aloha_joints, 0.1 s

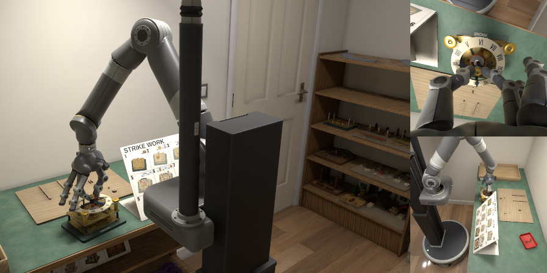R joints -8 29 19 119 -26 40 -74, 480 190 136, 0 0 -100, -20 98 0, 10, tips 0 -19 175, 30 102 173, 0 14 178, -30 103 173. Torso joints 850. Base. Camera -746 699 842, 71 -61 -35, -65 -76 3
[-0.138, 0.504, 0.329, 2.084, -0.459, 0.692, -1.285, 0.07, 0.000, -0.019, 0.175, 0.030, 0.102, 0.173, 0.000, 0.014, 0.178, -0.030, 0.103, 0.173, 0.850, 0.000, 0.000, 0.000]

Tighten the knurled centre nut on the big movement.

[-0.220, 0.493, 0.229, 2.075, -0.369, 0.689, -0.920, 0.00, 0.000, 0.008, 0.162, 0.030, 0.095, 0.175, 0.000, -0.026, 0.153, -0.030, 0.099, 0.175, 0.850, 0.000, 0.000, 0.000]
